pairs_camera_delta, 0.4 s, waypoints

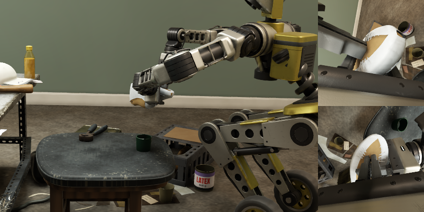R 24 -81 1808, -22 97 -3, -38 -11 -92, 4. L 9 -46 1841, 35 20 92, -1 98 -21, 56. Camera 932, 5 -97 -25

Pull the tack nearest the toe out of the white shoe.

R: position x=-1 y=+0 z=-12 rotation rx=-3.8 ry=-1.5 rz=+1.1 grip=-4 | L: position x=+5 y=-2 z=+6 rotation rx=-0.4 ry=-0.6 rz=+0.3 grip=-10
